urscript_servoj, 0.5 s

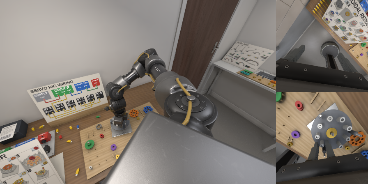R joints 82 56 -115 118 -64 -18 -54, 387 -365 104, 0 0 -100, 40 -92 0, 22. L joints 131 40 -122 96 -84 30 139, 521 359 445, 0 0 -100, 0 -100 0, 110. Torso joints 851. Base. Head -60 42. Camera 92 -72 754, 37 -64 -67, -87 -50 0
servoj([1.4389, 0.9753, -2.0029, 2.0657, -1.1169, -0.3154, -0.9488]) # right
rq_move(204) # right
servoj([2.2948, 0.6962, -2.1348, 1.6821, -1.4576, 0.5248, 2.4304]) # left
rq_move(0) # left
set_torso([0.851])
set_base([0.000, 0.000, 0.0000])
set_head([-1.0467, 0.7319])

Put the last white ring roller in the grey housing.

servoj([1.4884, 0.9849, -2.0050, 2.1047, -1.1509, -0.2898, -0.9140]) # right
rq_move(214) # right
servoj([2.2952, 0.6975, -2.1347, 1.6837, -1.4576, 0.5244, 2.4307]) # left
set_base([0.000, 0.000, -0.0002])
